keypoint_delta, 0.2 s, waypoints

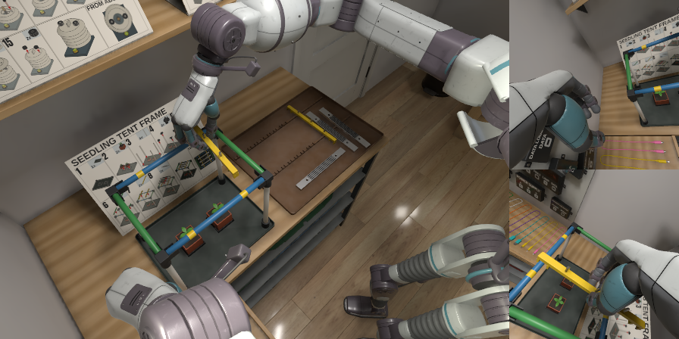R -128 607 513, 9 99 7, -73 11 -67, 7, tips 21 45 153, 32 74 154, 6 71 154. L -160 566 113, 0 100 0, 92 0 -39, 36, tips 21 -30 154, 34 -86 155, 9 -86 154. Base. Camera 1003, -1 82 57, 100 1 0

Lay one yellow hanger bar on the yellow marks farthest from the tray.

R465501459493500492503498502t502534486i498482493m501482491 L500500500496500501504500498t500501500i500499500m499500500 B500500500
